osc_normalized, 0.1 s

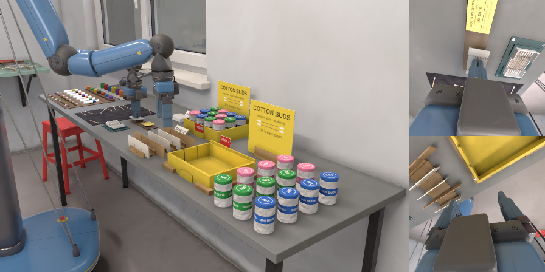R 484 -416 162, 0 0 -100, 0 -100 0, 94. L 452 114 36, -1 0 -100, -95 -32 0, 1. Base. Camera 275 -1599 511, 26 91 -32, 96 -28 -1

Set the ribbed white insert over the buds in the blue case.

[0.000, 0.000, 0.000, 0.000, 0.000, 0.000, -1.00, -0.115, -0.054, 0.012, 0.000, 0.036, 0.014, 1.00, 0.000, 0.000, 0.000]
